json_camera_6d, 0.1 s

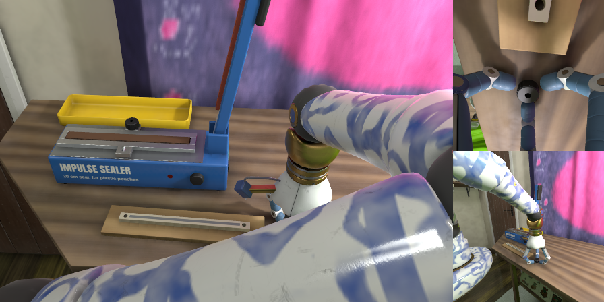R 112 144 651, -3 76 64, 47 -56 68, 32, tips 0 -24 132, 21 12 132, -21 12 132. Base. Camera 527, 3 -76 -65
{"arm": {"position": [0.112, 0.144, 0.651], "rotation": [-0.882, -0.321, 0.345, 0.471, -0.558, 0.683], "gripper": 0.032, "thumb": [0.000, -0.024, 0.132], "index": [0.021, 0.012, 0.132], "middle": [-0.021, 0.012, 0.132]}, "base": [0.000, 0.000, 0.000]}

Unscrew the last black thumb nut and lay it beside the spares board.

{"arm": {"position": [0.110, 0.134, 0.643], "rotation": [-0.873, -0.331, 0.357, 0.486, -0.552, 0.677], "gripper": 0.034, "thumb": [0.000, -0.025, 0.132], "index": [0.021, 0.012, 0.132], "middle": [-0.022, 0.012, 0.132]}, "base": [0.000, 0.000, 0.000]}
